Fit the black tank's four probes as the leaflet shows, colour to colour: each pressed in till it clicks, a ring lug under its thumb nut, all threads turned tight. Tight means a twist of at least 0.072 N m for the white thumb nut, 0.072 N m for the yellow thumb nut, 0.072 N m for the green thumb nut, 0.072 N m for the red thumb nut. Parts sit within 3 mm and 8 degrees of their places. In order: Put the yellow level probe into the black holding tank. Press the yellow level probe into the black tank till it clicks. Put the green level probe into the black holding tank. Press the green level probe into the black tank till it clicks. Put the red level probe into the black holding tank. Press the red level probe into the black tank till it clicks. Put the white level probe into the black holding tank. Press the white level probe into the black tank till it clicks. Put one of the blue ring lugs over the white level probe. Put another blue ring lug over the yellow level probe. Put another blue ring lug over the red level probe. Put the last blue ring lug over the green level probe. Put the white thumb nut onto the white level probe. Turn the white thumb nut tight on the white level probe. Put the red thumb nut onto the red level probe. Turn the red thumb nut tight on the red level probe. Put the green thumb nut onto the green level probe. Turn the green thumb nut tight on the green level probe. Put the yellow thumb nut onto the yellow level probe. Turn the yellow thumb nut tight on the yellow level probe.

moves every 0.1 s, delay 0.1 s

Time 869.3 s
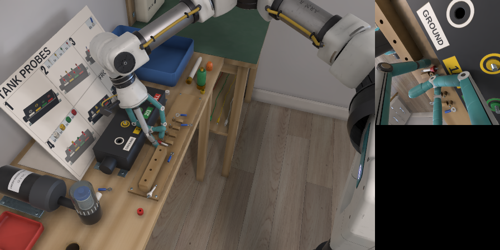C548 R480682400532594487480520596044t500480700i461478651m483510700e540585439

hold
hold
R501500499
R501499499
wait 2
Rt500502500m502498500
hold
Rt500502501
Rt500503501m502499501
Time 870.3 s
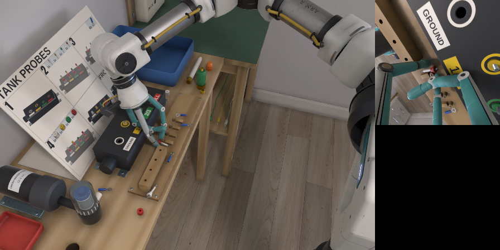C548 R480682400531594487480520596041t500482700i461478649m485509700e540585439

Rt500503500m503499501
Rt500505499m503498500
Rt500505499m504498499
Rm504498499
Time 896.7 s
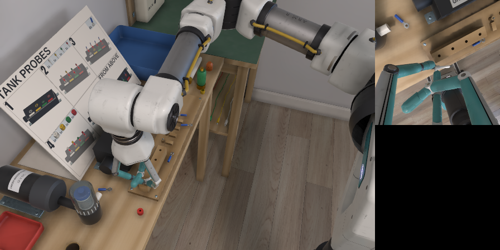C548 R477665360506599514596491525033t500488701i461478627m489505700e526587425

R488475523491506518500
R490488523488508522500e544507545
R490494523487508523500e548516546
R489498524486508523500e552522545
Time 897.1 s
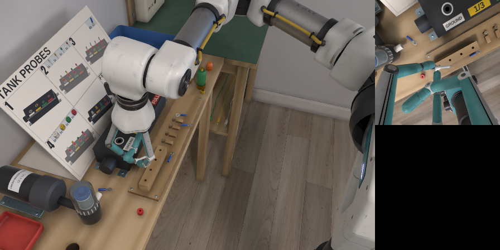C548 R472657367487599504598512518033t500488701i461478627m489505700e539587439

R488500524485508523500
R487501524484508523500
R488501524484508523500
R487503525484507522500
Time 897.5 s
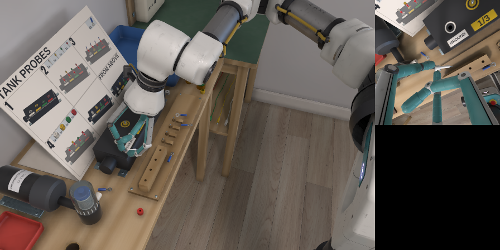C548 R466657374462592490592539505033t500488701i461478627m489505700e556597451

R485504527483506521500
R482507530484505519500
R481509531485505517500
R483511528488504514500
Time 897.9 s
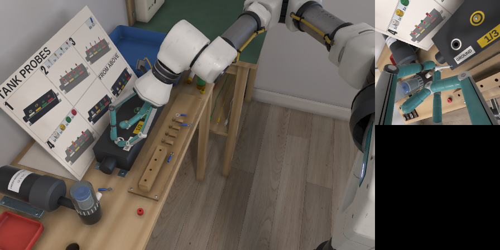C548 R459657383441578478581558490033t500488701i461478627m489505700e573608458

R487511521491503511500
R492507512
hold
R499500500
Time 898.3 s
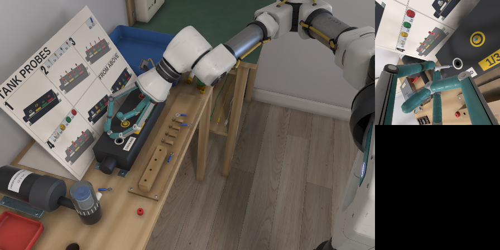C548 R454660389432568473573565481033t500488701i461478627m489505700e580613459

hold
hold
hold
R502504499
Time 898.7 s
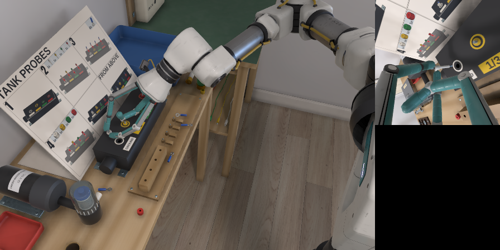C548 R454660390432568473573566481033t500488701i461478627m489505700e580614459

R504509500
R506513501
R506513501
R506513501
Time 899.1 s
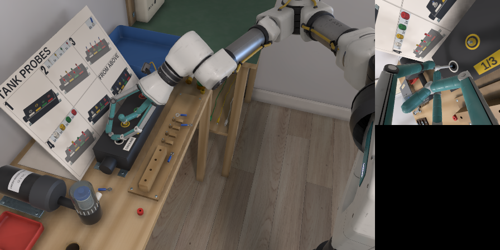C548 R456664390432568473573566481033t500488701i461478627m489505700e582615459

R506512500
R507508501
R509505501
R508501502500500499500
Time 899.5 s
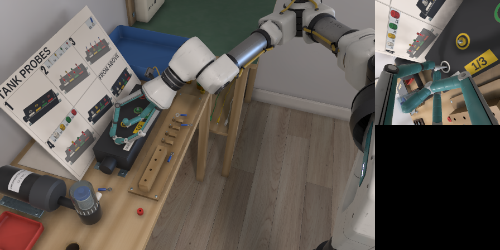C548 R458668391432568473573566481033t500488701i461478627m489505700e584617459

R506500501501500497500
R502499500503500492500t500501499i500500498m502500499
R499500498505500487500m503501499
R498500497506500485500t500500499
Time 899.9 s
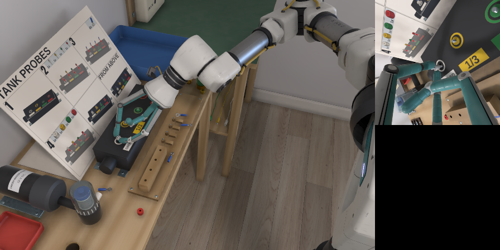C548 R459668392436573475577561482032t500488700i461478625m490506700e582614459

R498500497506500486500t500501499i501500498m503500499
R499499498m502498499
Rt500502499m500497500
R500499498501500498500t500503500i500500499m499496501
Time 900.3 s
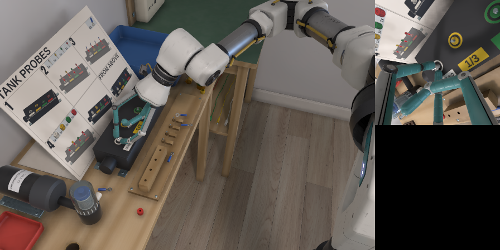C548 R459669392446581478584552485031t500488699i462478623m492506699e575610458

Rm498496501
R500499499
Rt500501500m501497499
Rt500498499m498502499
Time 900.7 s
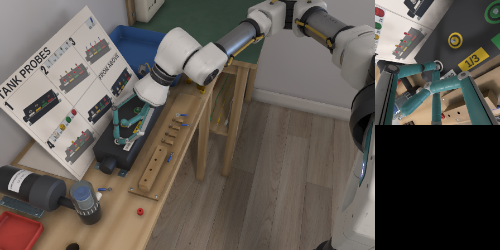C548 R459669392446582479584552485030t500490700i462478623m490503700e574610458

Rm499503500
Rt500498499m498504500
Rt500498500m497503501
Rt500496500m497502500
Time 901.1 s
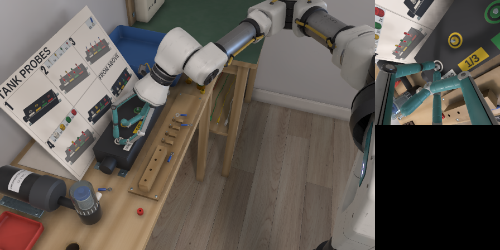C548 R459669392446582479584552485034t500487699i462478623m488506700e574610458

Rm497502500
Rt500496501
Rt500496501m498502500
Rm498502500
hold
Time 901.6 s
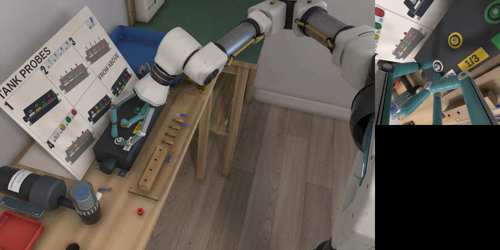C548 R459669392446582479584552485041t500481700i462478623m485509700e574610458

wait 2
R501494498
R500489498501500499500
R498487498502500495500m499500500
R497487497504500490500
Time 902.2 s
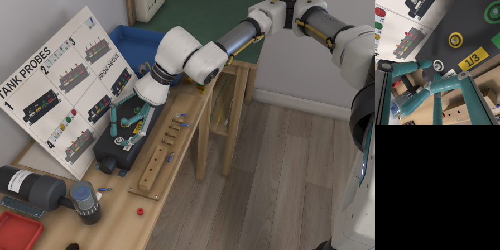C548 R459667392447582479585551486042t500480700i462478623m483510700e573609457

R494488497507500484500
R493486495509500479500e452467482
R492485494510500476500
R492484494511500474500
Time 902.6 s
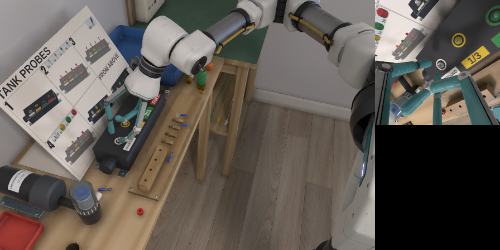C548 R458665392462591485592537489043t500480700i462478623m483510700e559600452

R493485494511500474500
R493486495510500476500
R495488495508500480500
R496490496506500485500
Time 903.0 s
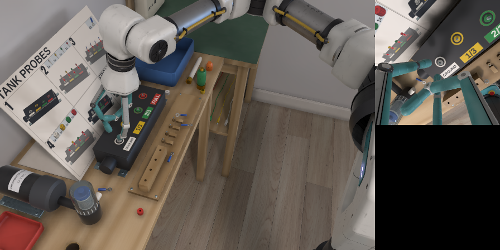C548 R457661391489599495599511491043t500480700i462478623m483510700e542591441

R498493497504500491500
hold
hold
hold
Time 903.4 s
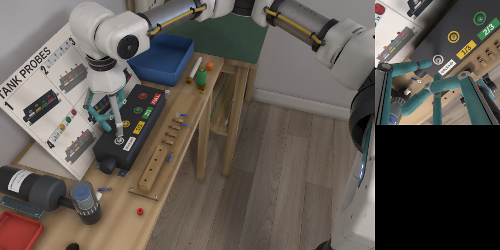C548 R457659390500600499600500491043t500480700i462478623m483510700e537589437

hold
R501499499t500501500i532519563m502500500
Ri543525572
Ri545526559
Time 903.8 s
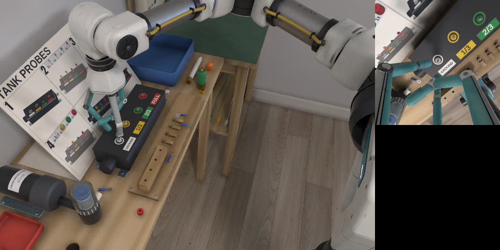C548 R457659391500600500600500491025t500481700i484491677m484510700e537589437

Ri529517520
Ri515509508
hold
hold
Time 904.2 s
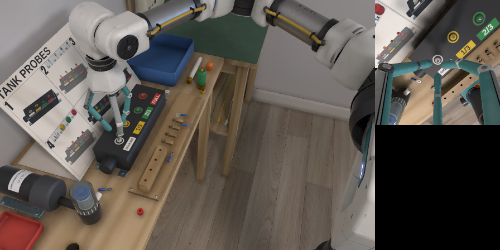C548 R457659391500600500600500491023t500481700i515508699m484510700e537589437

R500505499
R500511499501500499500
R501517499
R501519498
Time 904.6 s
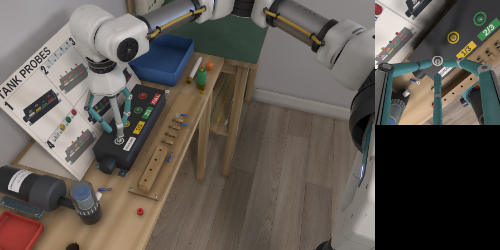C548 R457662391500600500600500491024t500481700i515509700m484510700e537590437

R501519499
R500517499e501506501
R500512499e501505501
hold
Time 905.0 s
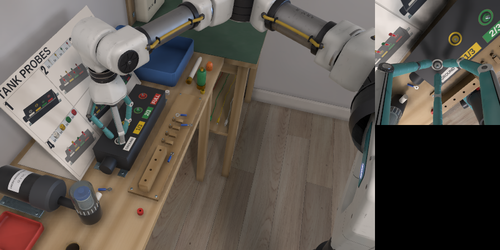C548 R457668391501600500600500491024t500481700i515509700m484510700e536593437

hold
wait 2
Rt500504500i497498500m503498500
Rt500506500i495497500m505497500
Rt500506500m505497500
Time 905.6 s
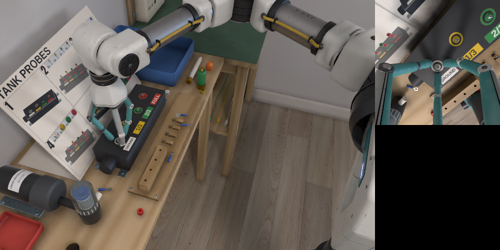C548 R457669391500600500600500491020t500484700i514508700m486509700e536593437

Rt500506500i495497500m505497500
Rt500506500i495497500m505497500
Rt500506500i495497500m505497500
Rt500506500i495497500m505497500
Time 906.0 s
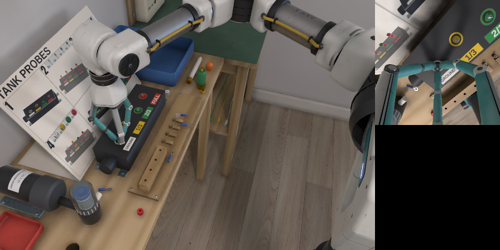C548 R457669391500600500600500491005t500492700i508504700m492505700e536593437

Rt500505500i495497500m505497500
Rt500505498i493496497m507496497
Rt500510495i487493493m513492493
Rt500514493i482490490m518489490
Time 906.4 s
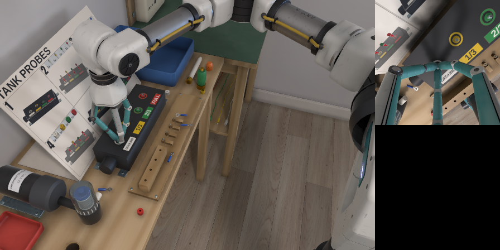C548 R457668391500600500600500491001t500494700i506503700m494504700e536593437

R501500499
R501501499
Rt500512495
hold
hold
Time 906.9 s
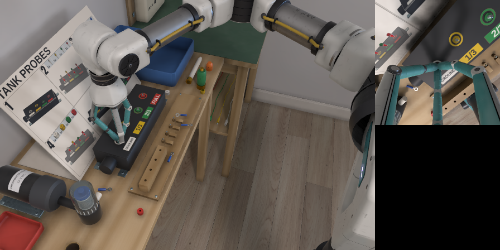C548 R457669391500600500600500491000t500495699i506503699m494504700e536593437

R501503499
R501505499
R501507499
R501508499
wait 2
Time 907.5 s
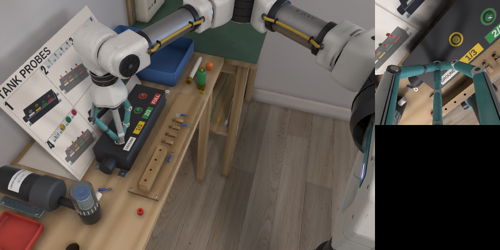C548 R457669391500600500600500491000t500494699i506503699m494504699e536593437

R500505499
R500501499
R501498499
R501496499
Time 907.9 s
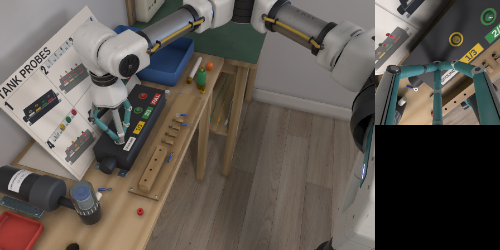C548 R457669391501600500600499491000t500494699i506503699m494504699e536593437

R501495499
hold
hold
R501491498t500510496i487493494m514492494
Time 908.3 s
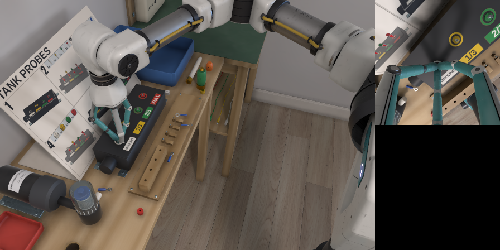C548 R457669391501600500600499491000t500494699i506503699m494504699e536593437

R501486498t500503499i496497498m505497498
R501480498t500499500i501501500m499500500
R501480499t500494501i505503501m494503501
R500484499t500489501i509506501m491505501
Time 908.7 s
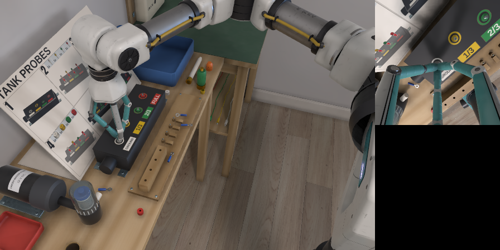C548 R457664391500600500600500491001t500493699i506503699m493504699e537591437

Rt500489501i510506501m491506501
Rm493504500
Rm497502500
Rt500499500
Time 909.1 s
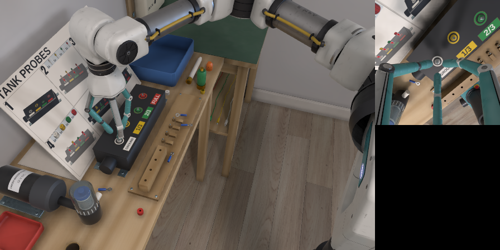C548 R457662391500600500600500491023t500482700i516509700m484509700e536590437

Rt500499500
Rt500495501i503502501m496502501
Rt500477505i519511505m480511505
Rt500450505i543525505m456525505
Rt500440501i556532500m444533500
Rt500448495i548528495m453528495
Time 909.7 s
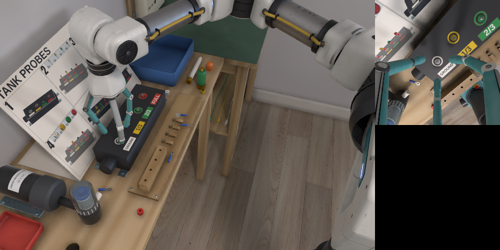C548 R457662391500600500600500491095t500444706i546527706m453527706e536590437

Rt500470494
hold
hold
hold
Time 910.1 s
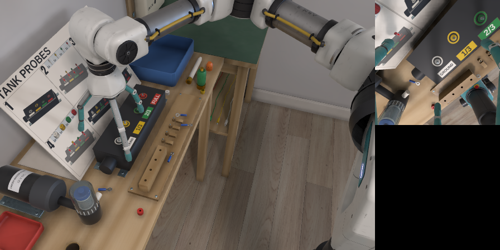C548 R457662391500600500600500491175t500404699i583548700m417548700e536590437

R504500502500512500500t500506500i495497499m504497499e505498504
R509501506500525501500t500512500i491494499m509494499e509498508
R514503511499541501500t500512500i491494499m509494499e515499513
R518504514499552501500t500512500i490494500m510494500e519501516
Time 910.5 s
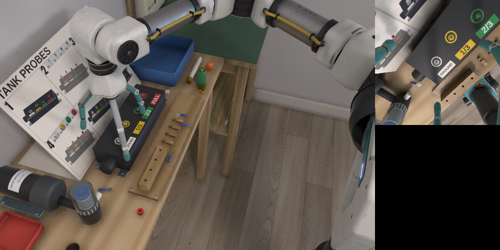C548 R458662392500600500597500476162t500413700i576544699m424544700e539589439

R520504516498560500500t500512500i489494500m511494500e521501517
R521504517498564500500t500512500i489494500m511494500e525502519
R522504517498566500500t500512500i489494500m511494500e525501518
R522505517498566500500t500512500i489494500m511494500e526502518
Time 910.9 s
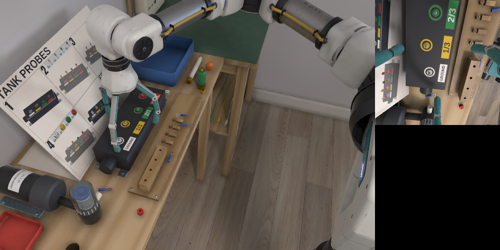C548 R465664397499600499562500421132t500428699i563536699m437536699e547589445

R522505517498566499500t500512500i489494500m511494500e526502517
R522505517498566499500t500512500i489494500m511494500e526502516
R521505517497566499500t500512500i489494500m511494500e526502515
R521504517497566499500t500512500i489494500m511494500
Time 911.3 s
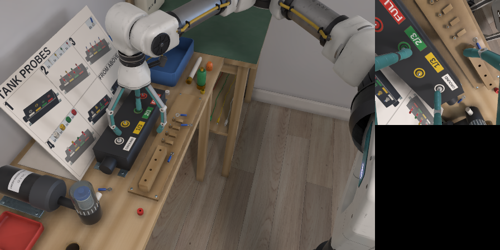C548 R472666403498600497492497400100t500444699i549529699m451529699e555590450

R522505517497566499500t500512500i489494500m511494500
R522505517497566498500t500512489i490494490m510494490
R522505517497566498500t500512479i490494481m510494481e527503512
R521505517496567498500t500512470i490494470m510494470e527501511
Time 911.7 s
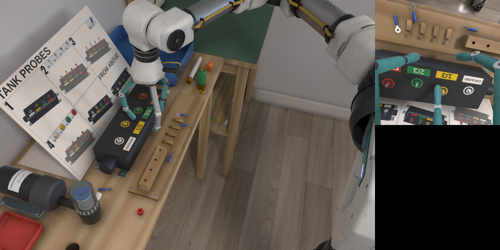C548 R479668409496600496427495432066t500460693i534520694m466520694e564591454

R521505517496566498500t500511479i491494478m509494478
R522505517496566498500t500511490i491495488m509495488
R522505517496566497500t500510498i491495497m509495497
R522505517495566497500i490495499m510495499e530503509
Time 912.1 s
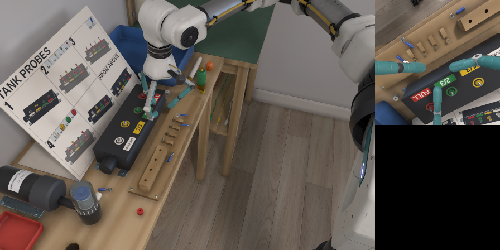C548 R485670415495600495400495500037t500475668i522513668m478513668e573592458

R522504517495566497500t500506500i495497500m505497500
R522504517495566497500t500501500i500499500m500499500
R522504517495566496500t500507497i494496497m506496497
R521505517495566496500t500502500i498499500m502499500e527504505
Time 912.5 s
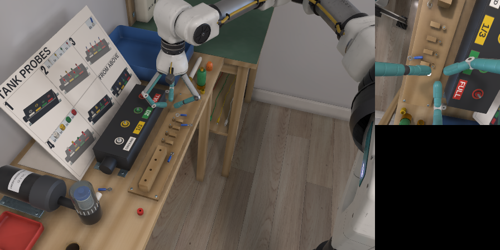C548 R492672421494600493426500568024t500482668i516509668m484509668e583593460

R520504516495563496500t500506497i494497497m506497497e529502505
R519504515495559496500t500498502i502501502m498501502
R516503512496549497500t500499501i502501501m498501501
R513503509497538497500
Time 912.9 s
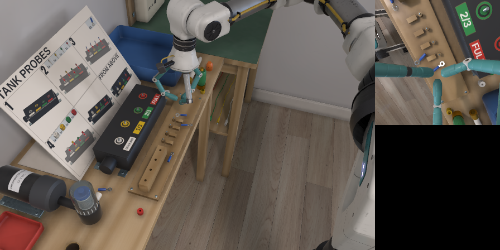C548 R499673426493599492487507599015t500486667i512507666m488507666e591594461

R508501505499523498500
R504500502499512499500
R501499500500504500500
hold
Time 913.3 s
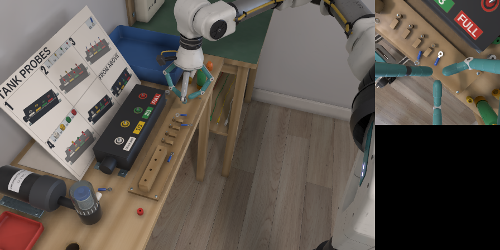C548 R501674428493599492514509599019t500484668i514508667m486508667e594594462

hold
hold
R500512497500501500500
R499526496500502500500
R499535495
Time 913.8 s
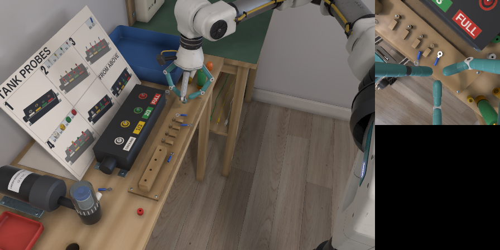C548 R501676428493599492515509598019t500484668i514508667m486508667e593595462

R499535496
R499528497e497509500
R500521498e498505500
R499513498
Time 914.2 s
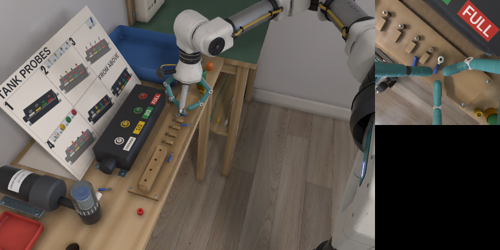C548 R501687427493599492516510598019t500484668i514508667m486508667e592599462

hold
hold
R501499499
hold
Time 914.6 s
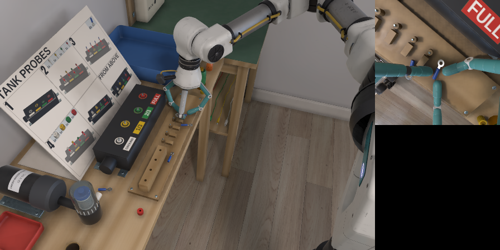C548 R500690427493599492516510598019t500484668i514508667m486508667e591599462

hold
hold
Rt500503500i498499500m502499500
Rt500505500i496498500m504498500
Rt500505500
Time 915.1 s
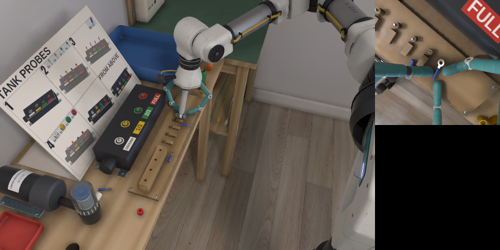C548 R500690427493599492516510598014t500487668i512507667m488507667e591599462

Rt500505500i496498500m504498500
Rt500505500i496497500m504498500
Rt500505500i496497500m504498500
Rt500501499i499499499m501499499
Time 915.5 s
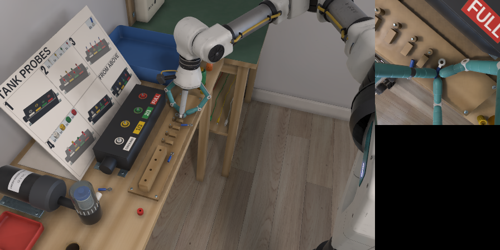C548 R500689427493599492516509598006t500492668i508505668m491506668e591599462

Rt500503497i497498497m504497497
R500499499i496497496m505496496
R500496499t500504498i496497498
R500493499i498497499
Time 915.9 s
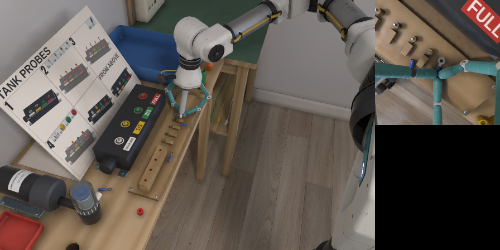C548 R500689427493599492516510598000t500494666i505504665m494504666e591599462

R501489499t500503499i498498500
R501486499t500503499m503498499
R501482499t500500501i500500502m500500501
R501481500t500503501i498498502m503498501
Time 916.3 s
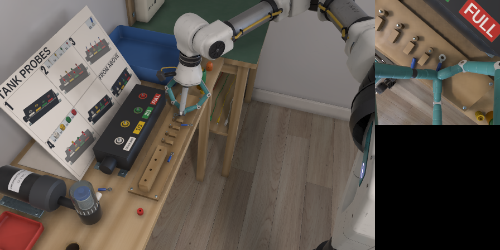C548 R501686427493599492517510598000t500494667i505503666m494503666e592598462

R501485500t500503501i497498502m503498501
R501491499t500501500i499499500m501499500
Rt500503497i496497497m504498497
Rt500504497i496497497
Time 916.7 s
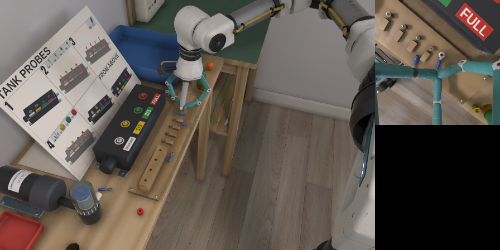C548 R501682428493599492517510598000t500495668i505503668m494503668e593597462

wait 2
R501492499t500501499i498499499m502499499
R501484499t500495499i504502499m497502499
R501478500t500490500i508504500m493505500
R502476500t500490500i508505500m492505500
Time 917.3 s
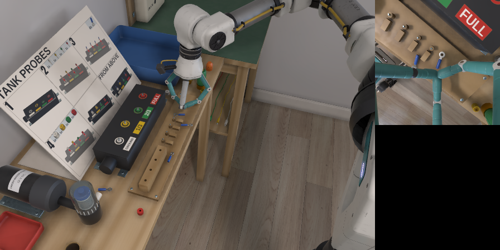C548 R501680428493599492516509598003t500492667i506504667m493504667e593596462

R501481500
R501488499t500498500i502501500m498501500
hold
hold
